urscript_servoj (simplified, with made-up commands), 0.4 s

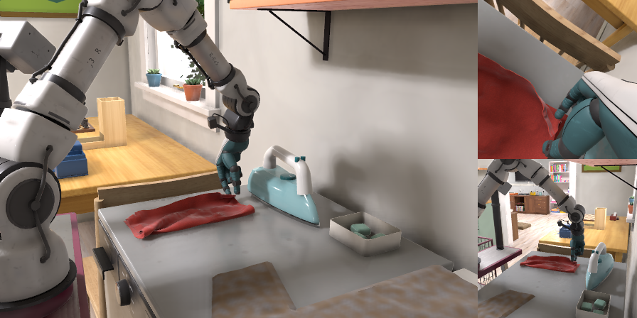R joints -34 34 -7 102 23 42 -84, 748 181 893, 4 -42 -91, -8 90 -42, 22, tips 15 21 125, 15 73 126, 7 43 74, -10 40 66. Camera 358 -849 1288, 35 89 -27, 93 -37 1
servoj([-0.5915, 0.5906, -0.1281, 1.7787, 0.4031, 0.7314, -1.4692])
rq_move(197)
set_thumb([0.015, 0.021, 0.125])
set_index([0.015, 0.073, 0.126])
set_middle([0.007, 0.043, 0.074])
set_ring([-0.010, 0.040, 0.066])

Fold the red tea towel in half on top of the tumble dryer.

servoj([-0.2926, 0.5644, 0.1069, 1.9091, 0.7781, 0.6208, -1.8428])
rq_move(196)
